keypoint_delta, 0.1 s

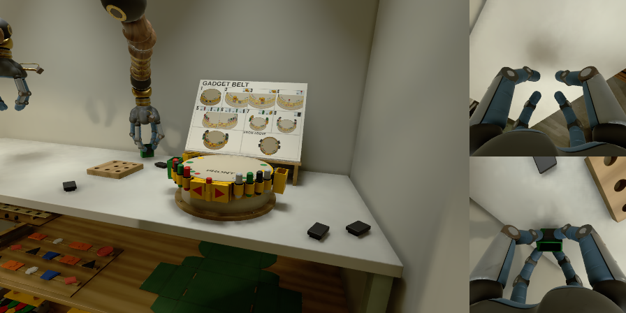R -375 243 1084, 3 99 11, -98 0 20, 37, tips 0 -27 178, 31 0 178, 0 29 177, -31 1 178. L -890 88 1011, 0 100 0, 97 0 -23, 50, tips 0 35 179, 34 0 178, 0 -35 179, -35 0 179. Base. Camera 303, 1 25 97, 100 -4 0

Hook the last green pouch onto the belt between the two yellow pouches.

R503476494486500500518500497t500506497i490501496m501494497r510498496 L501500500504500499495499501t500500500i500500500m500500500r500500500 B500500500
